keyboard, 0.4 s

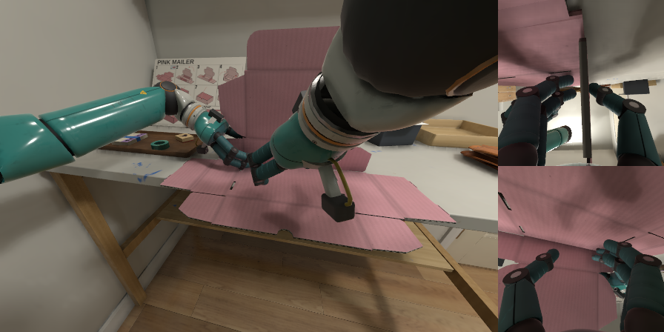R 63 135 249, -4 70 71, -97 13 -19, 66, tips 0 -42 146, 12 41 146, -12 41 146. L 9 162 358, 83 52 -22, 32 -13 94, 18, tips 0 19 143, 12 -18 144, -12 -14 144. Base. Head 12 28. Camera 988, 0 47 88, 100 0 0

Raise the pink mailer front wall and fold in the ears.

R> a20 r2 s20 k1 q13 l10 L> z3 thumb 0 4 1 index 0 -2 1 middle 0 -2 0
